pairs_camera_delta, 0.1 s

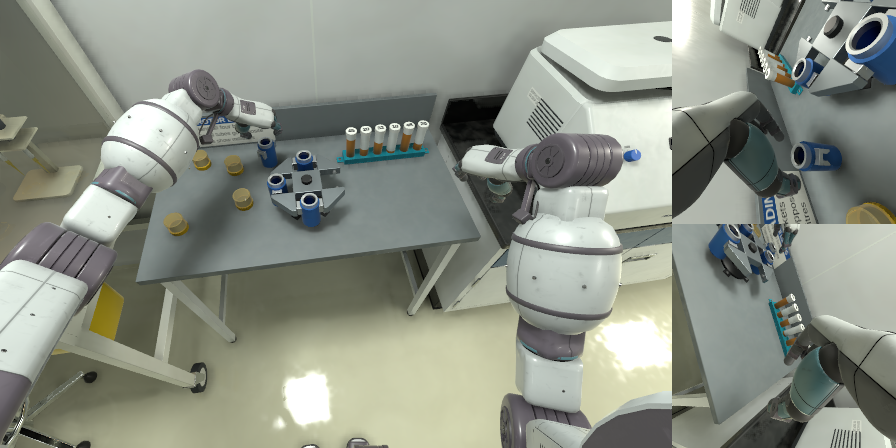R 328 -87 705, 31 27 91, -68 -60 41, 40, tips 22 17 153, 22 99 154, 9 54 93. L -221 -274 925, -9 9 99, -98 15 -10, 41, tips 22 -16 154, 22 -100 155, 9 -54 93. Base. Camera 1499, 0 -56 -83

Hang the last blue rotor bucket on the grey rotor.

R: position x=+0 y=+0 z=+0 grip=+1 thumb thumb_x=+0 thumb_y=-1 thumb_z=-1 index index_x=+0 index_y=+0 index_z=+0 middle middle_x=+0 middle_y=+0 middle_z=+0 | L: position x=+0 y=+2 z=+3 rotation rx=+0.0 ry=-0.4 rz=+0.3 grip=-1 thumb thumb_x=+0 thumb_y=+0 thumb_z=+0 index index_x=+0 index_y=+0 index_z=+0 middle middle_x=-1 middle_y=+0 middle_z=+0 | base forward=+0 left=+0 turn_left=+0.0
